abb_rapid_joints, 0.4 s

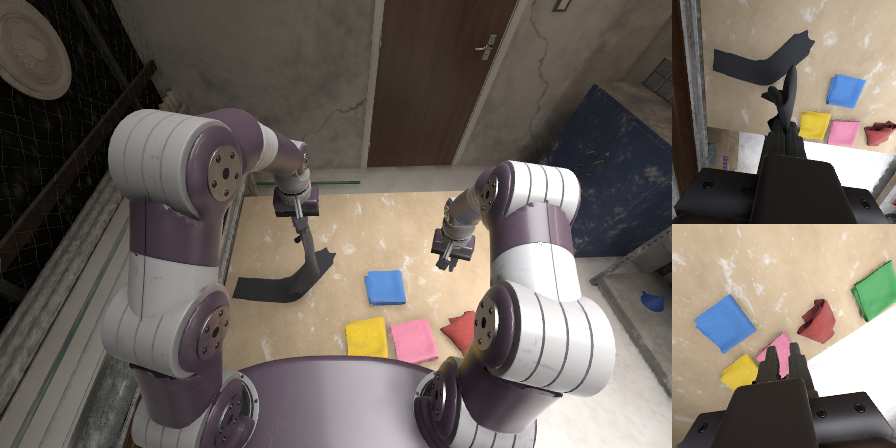R joints 14 17 51 81 -15 32 20, 423 -309 1081, -2 -14 -99, -36 -92 13, 16. L joints -15 24 4 105 0 43 17, 452 84 1218, 5 -1 -100, 3 -100 1, 5. Torso joints 914. Base. Head 0 52. Camera 18 -1 1783, 62 0 -79, 0 -100 0
T_ROB_R: MoveAbsJ [13.7,17.3,50.5,80.9,-15.2,31.6,20.3], vmax, fine, tool0;
T_ROB_R: g_MoveTo 15.9;
T_ROB_L: MoveAbsJ [-15.2,24.4,4.2,105.3,-0.5,42.9,17.4], vmax, fine, tool0;
T_ROB_L: g_MoveTo 5.1;
Set_torso [913.5];
Set_base [0.0,0.0,0.0];
Set_head [0.0,51.9];

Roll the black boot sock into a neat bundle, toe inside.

T_ROB_R: MoveAbsJ [13.7,17.2,50.5,81.0,-15.2,31.5,20.3], vmax, fine, tool0;
T_ROB_L: MoveAbsJ [-15.5,24.8,3.5,103.7,-1.0,43.9,17.5], vmax, fine, tool0;
T_ROB_L: g_MoveTo 6.7;
